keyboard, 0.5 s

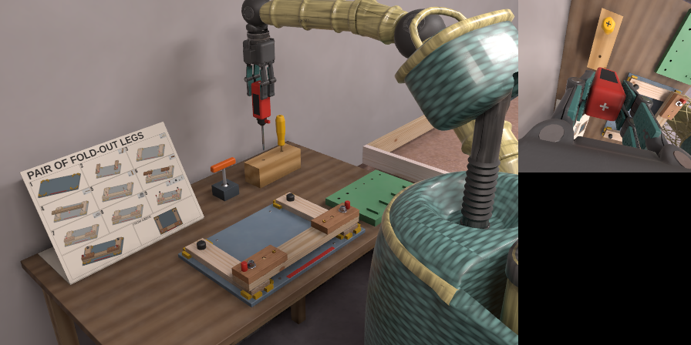R -25 546 1587, -1 100 -1, 71 0 -70, 42. Camera 862, -2 46 89, 100 5 0

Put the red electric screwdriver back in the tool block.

> a1 f10 w28 e1 x10
